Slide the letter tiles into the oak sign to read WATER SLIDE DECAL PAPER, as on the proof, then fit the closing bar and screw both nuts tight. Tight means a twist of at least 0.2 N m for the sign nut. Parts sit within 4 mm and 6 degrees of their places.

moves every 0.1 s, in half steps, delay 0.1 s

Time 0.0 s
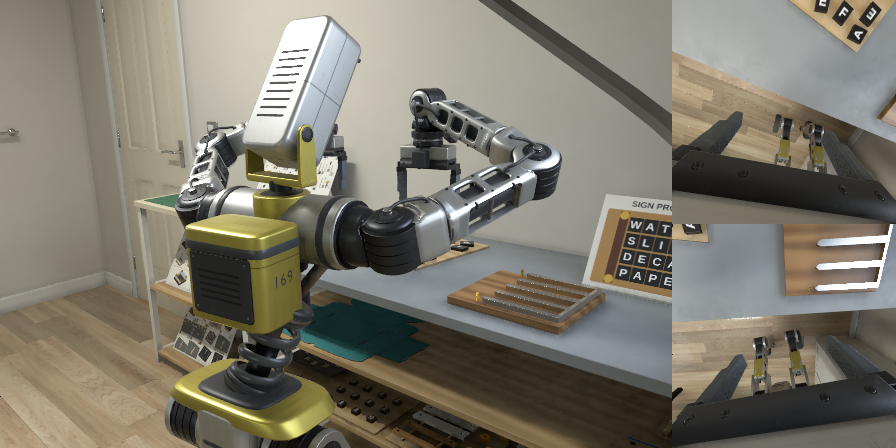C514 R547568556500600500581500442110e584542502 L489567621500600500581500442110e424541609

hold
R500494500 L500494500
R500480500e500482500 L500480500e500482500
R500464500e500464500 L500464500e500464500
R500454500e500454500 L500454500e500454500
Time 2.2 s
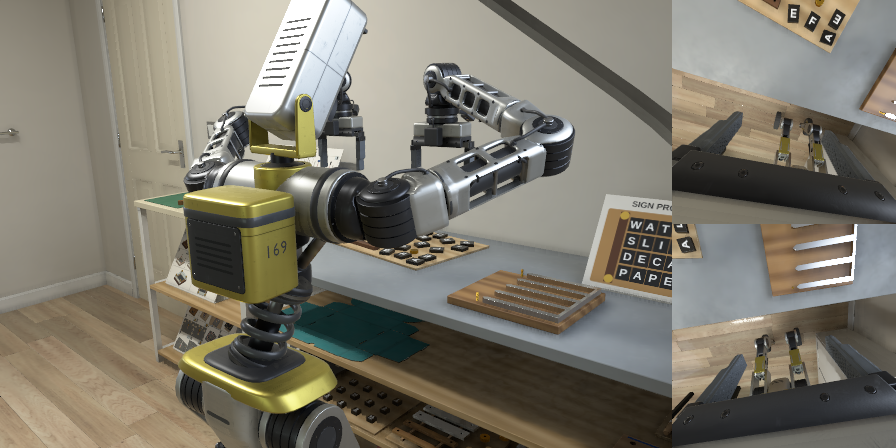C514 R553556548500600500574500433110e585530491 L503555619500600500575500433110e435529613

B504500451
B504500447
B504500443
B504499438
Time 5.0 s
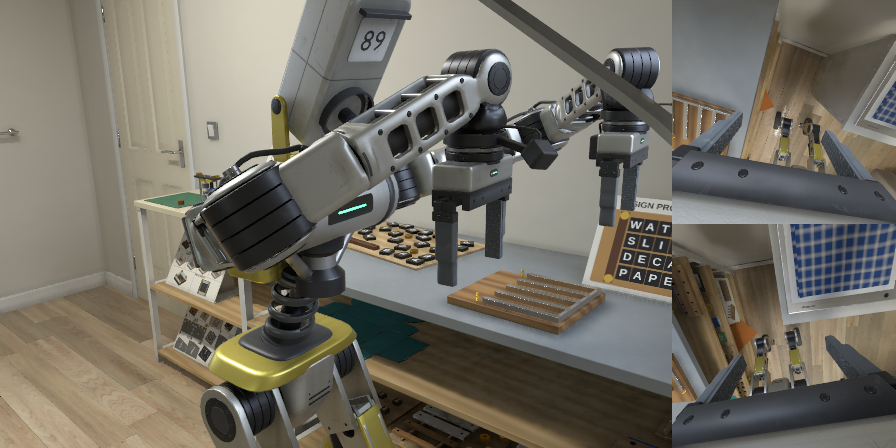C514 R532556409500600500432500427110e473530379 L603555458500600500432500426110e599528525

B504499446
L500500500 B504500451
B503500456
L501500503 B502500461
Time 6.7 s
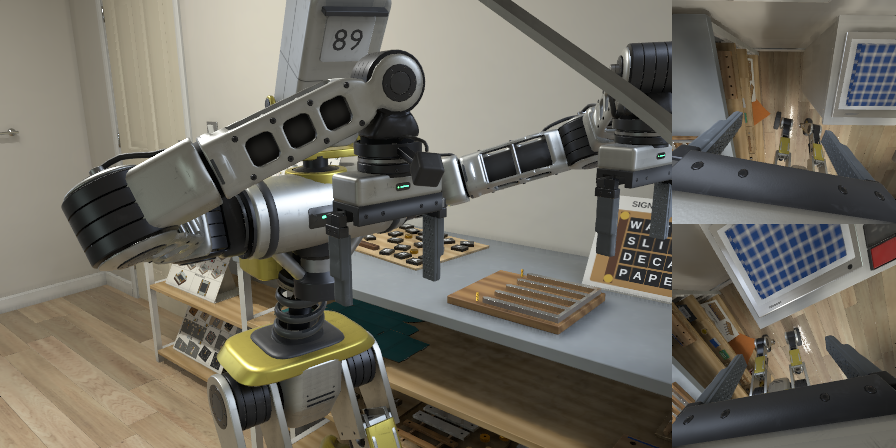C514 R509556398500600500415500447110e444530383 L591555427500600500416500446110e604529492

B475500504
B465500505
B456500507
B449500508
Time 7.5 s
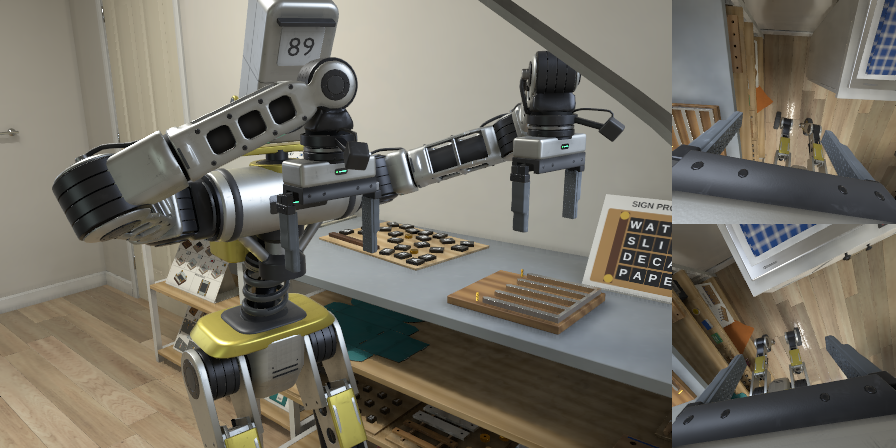C514 R492556430500600500418500443110e430530410 L572555462500600500418500443110e585529525

B431500511
B432499511
B435499510
B439499509
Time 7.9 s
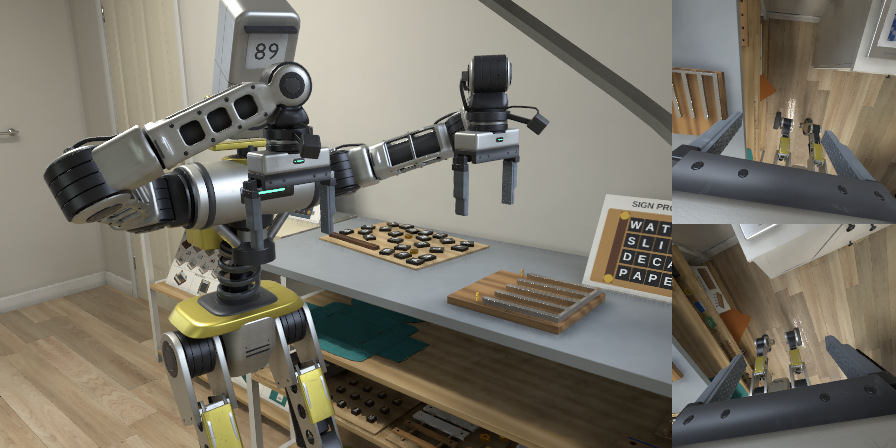C514 R476556458500600500420500440110e413530439 L555555493500600500420500440110e564529559

B444500508
B451500508
B458500507
B467499505
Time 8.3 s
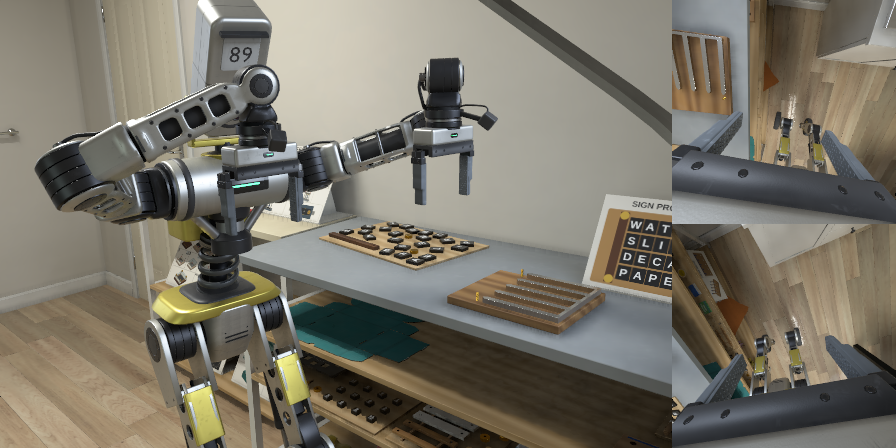C514 R466556475500600500421500439110e404530452 L544555512500600500421500438110e553529576

B477500503
B487500502
B496500504
B500500515
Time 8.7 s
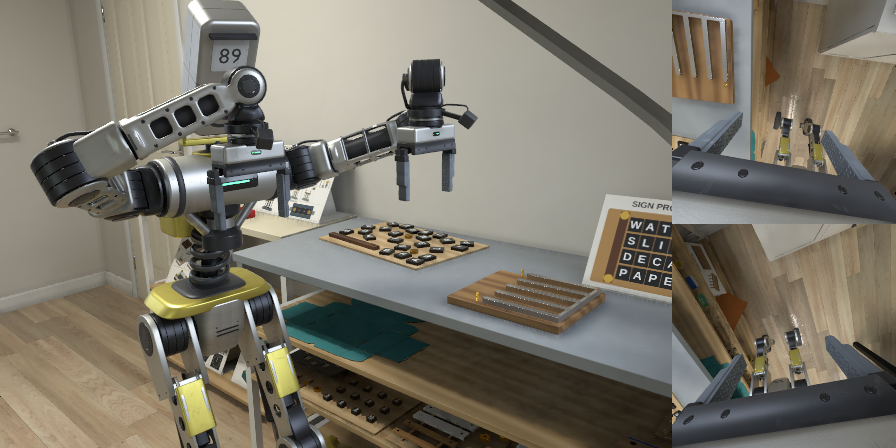C514 R462556482500600500422500438110e399530461 L539555520500600500422500438110e546529585

B501500530
L501500503 B500500539
B499500534
R500500500 B499500517
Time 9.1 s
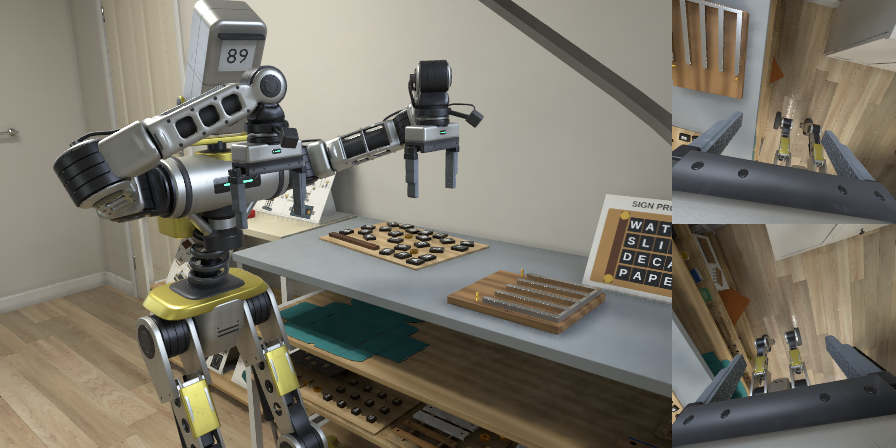C514 R471556486500600500428500430110e411530459 L545555531500600500428500430110e544529597

hold
hold
hold
hold
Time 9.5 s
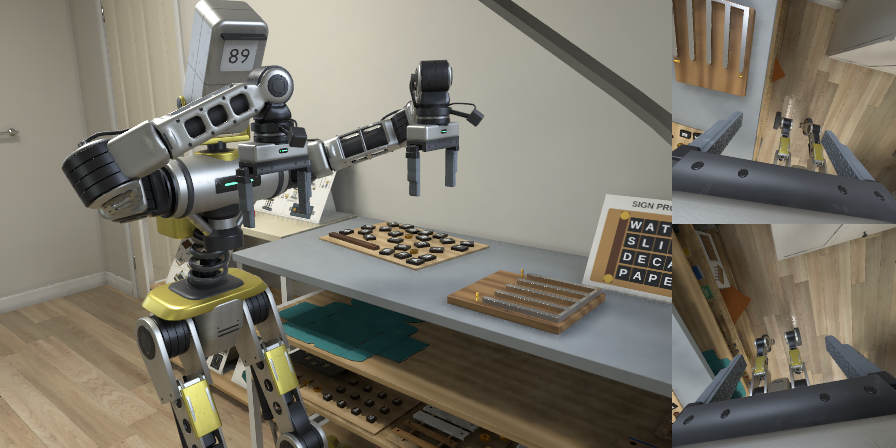C514 R471556486500600500428500430110e411530459 L545555531500600500429500430110e544529598

L501500490494496498460
L503498472486490498460e497490501
L508492437470480497460e496488499
L512484403451468497474e497494495
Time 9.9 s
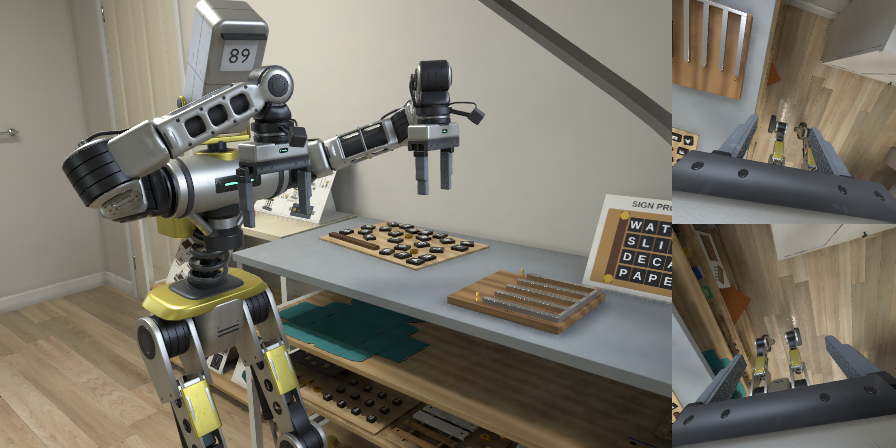C514 R471556486500600500429500430110e411530459 L546555525502599488434493425059e544527598

L515470381437460501500e501508490
L516452373429458505500e504518487
L518436378425460510500
L519424388424462515500
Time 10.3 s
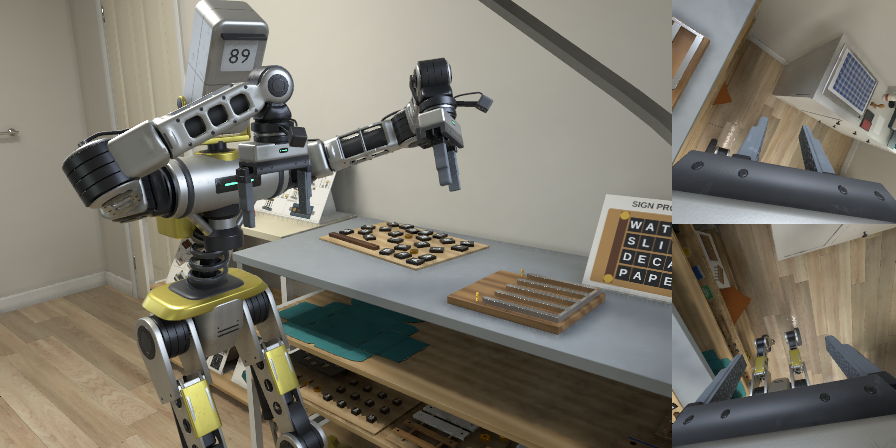C514 R471556486500600500429500430110e411530459 L549545499509583445459453422044e544530595

L521412402424464522500
L523400417422468525500
L525392435421472529500
L529388450421478531500
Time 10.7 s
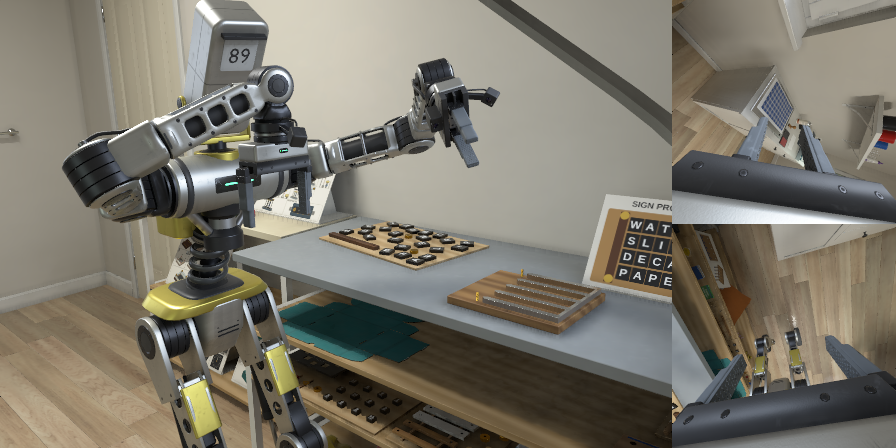C514 R471556486500600500429500430110e411530459 L554525481515544412488412454044e545534594

L533384471422482534500
L537384489422486534500
L539388508422490534500
L542394526424494532500
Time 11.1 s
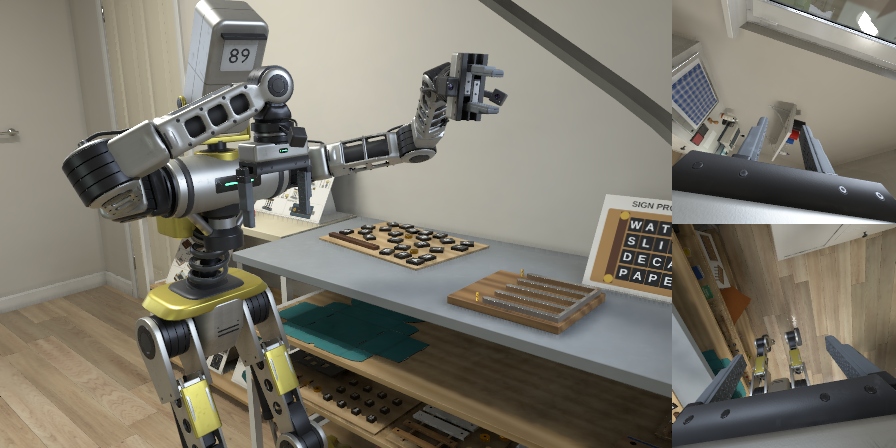C514 R471556486500600500429500430110e411530459 L560504477520501402511401501044e546538594

L543400543425500531500
L543408556424504528500
L544422571427506525500
L546436584430508522500e475602441
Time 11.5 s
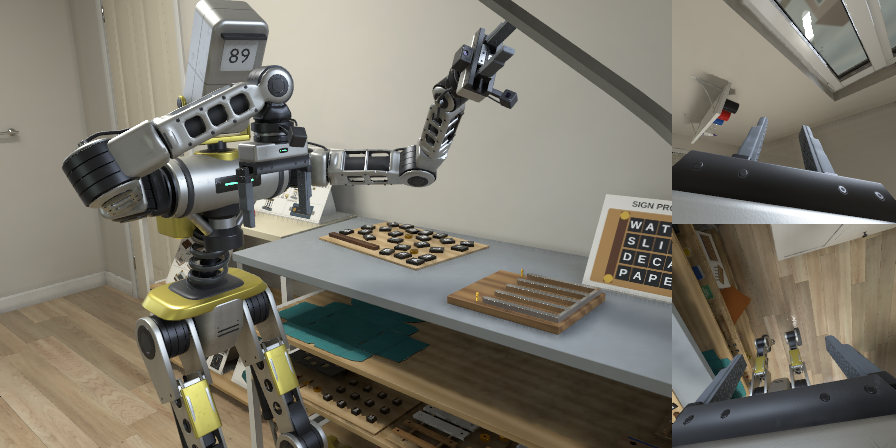C514 R471556486500600500429500430110e411530459 L568483487524454414532420551044e546551590

L547450597432510516500e470590448
L545466603435510513500
L536480602441510506500
L527492593449510502500
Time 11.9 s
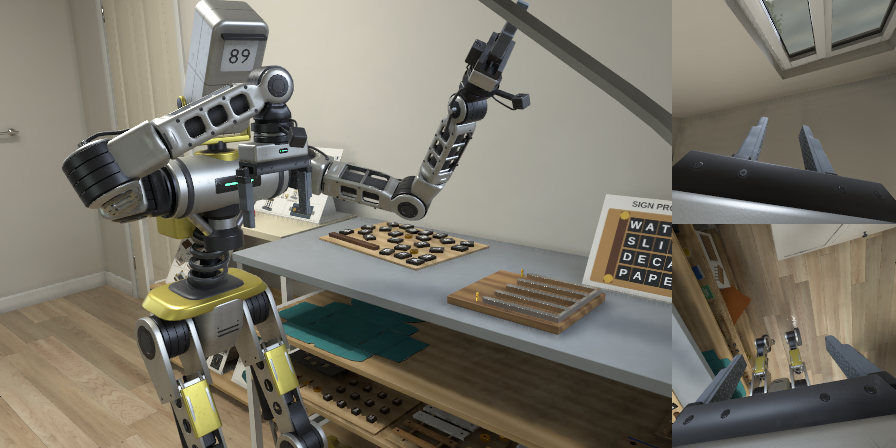C514 R471556486500600500429500430110e411530459 L577473507524422442545456578044e542569582

L518498567466506500500
L510500535481504500500
L504500514
hold
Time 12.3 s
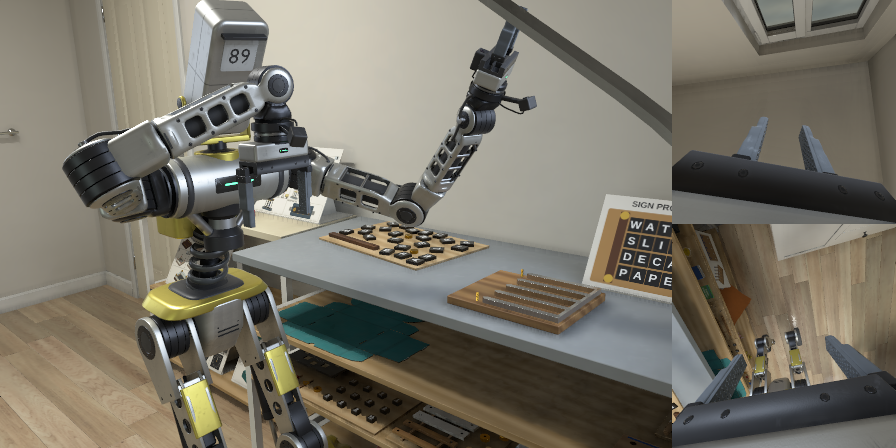C514 R471556486500600500429500430110e411530459 L580473519522412459549474583044e541574584

hold
L499500502
L495494509494504500500
L483476532479514501500
L467454569459530504500
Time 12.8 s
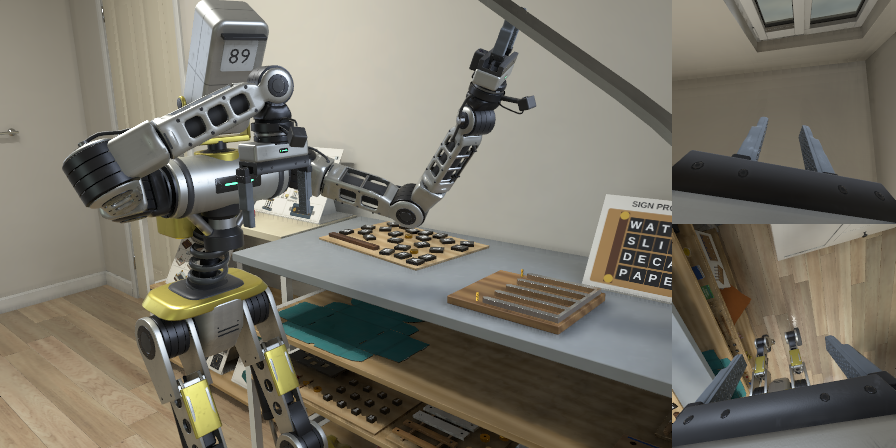C514 R471556486500600500429500430110e411530459 L579471522521409464553480583044e541574583

L460442611437544507500
L464448657417556509500e482510465
L479472695398564511500e477514461
L501512725382568513500e471514453
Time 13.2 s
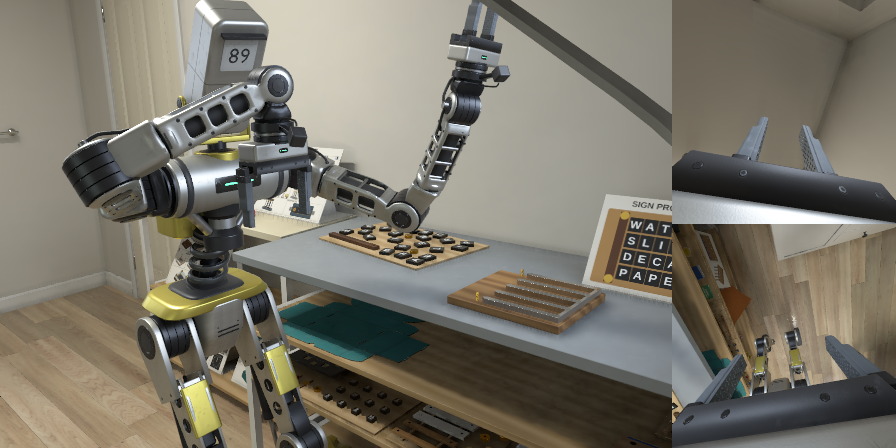C514 R471556486500600500429500430110e411530459 L572461554522403513581526553044e537576576

L528568732372570513500e465516447
L553626714365568513500e461516445
L565676676363564515500e456514446
L566710626366556518500e455512450
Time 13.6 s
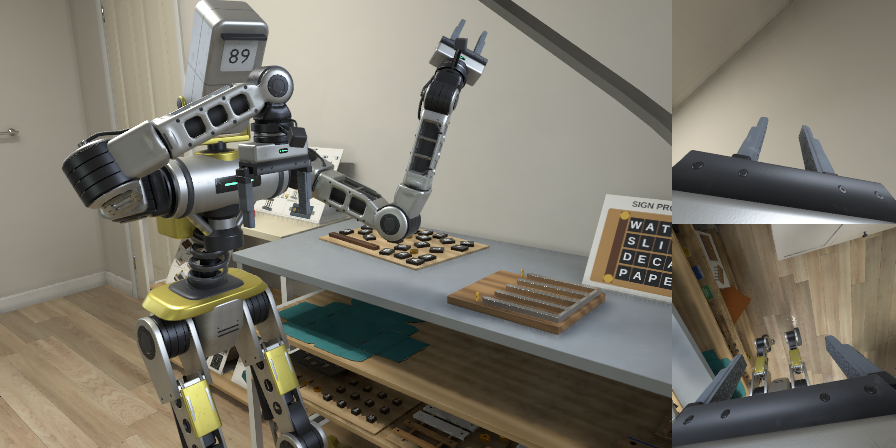C514 R471556486500600500428500430110e411530459 L579479594549442565585548479044e531579568

L556722573376548521500e456510454
L539712527388540523500e457508457
L521684494403532521500e462504462
L507646477422524519500e469502471
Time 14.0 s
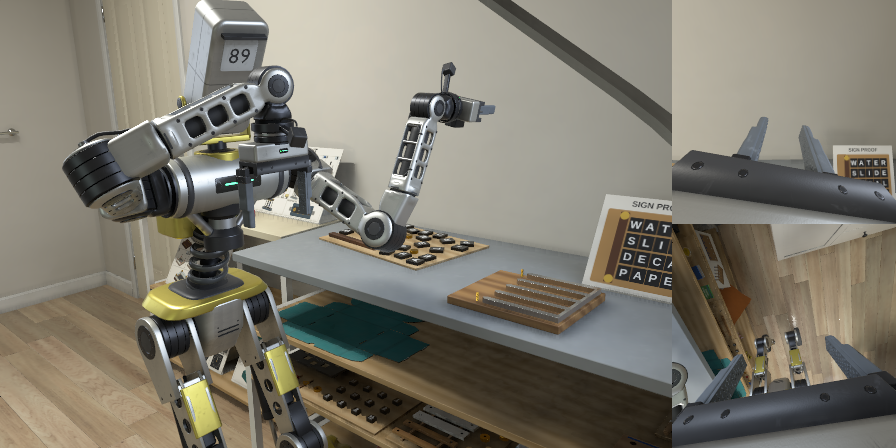C514 R471556486500600500428500430110e411530459 L590529607577519561560508421044e520582557

L500604475445516516500e477500480
L497562482465508510500e485498487
L499528491484504505500e494498494
L499508497
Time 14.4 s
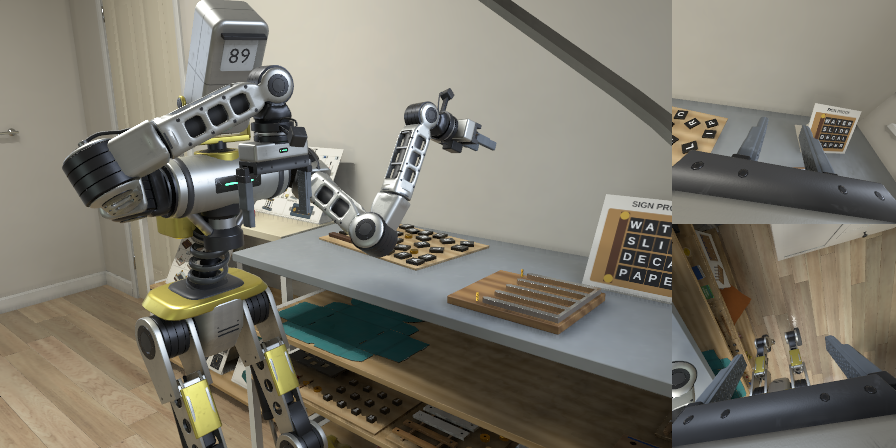C514 R471556486500600500429500430110e411530459 L590544603579541545554489416044e516583554

hold
hold
L500504506499500502500
L498512518496500505500
L496530545487498515500
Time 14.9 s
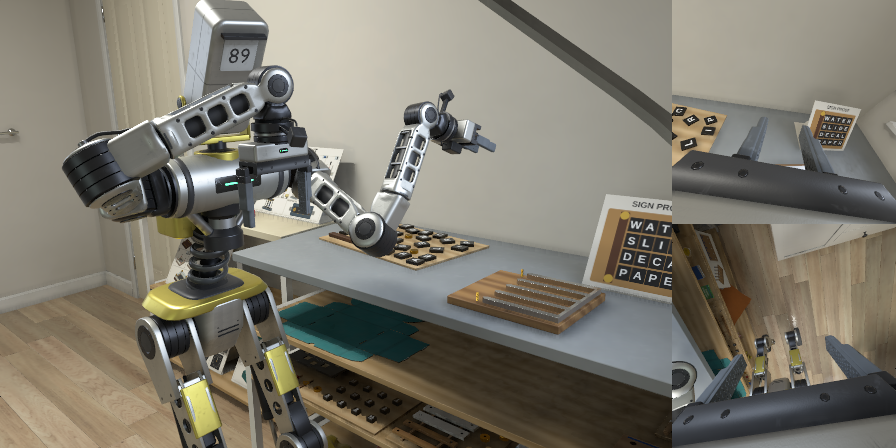C514 R471556486500600500429500430110e411530459 L590545603579542545554489416044e516583554

L492548571482498524500
L488562591478498531500
L486570601474500534500
L485572605474500536500
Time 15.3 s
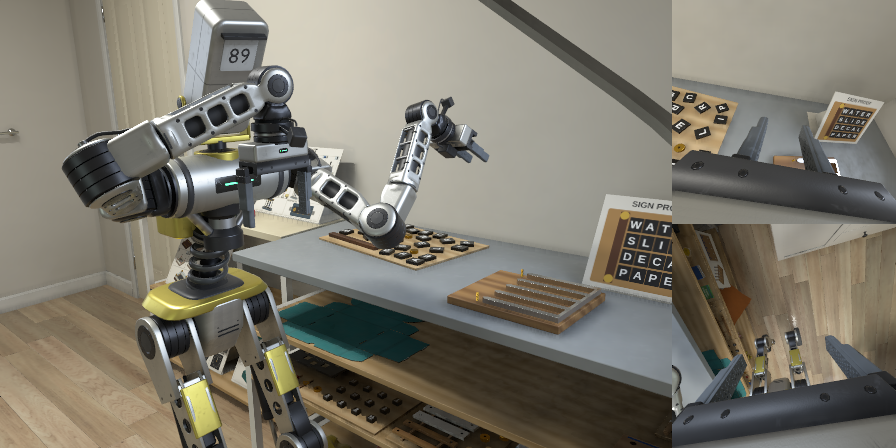C514 R471556486500600500429500430110e411530459 L588554617571559540557487419044e524578557

L483572606476500536500e563450560
L483570604477500539500e558434561
L484570602477502539500e554430568
L481570603479502539500e550430581
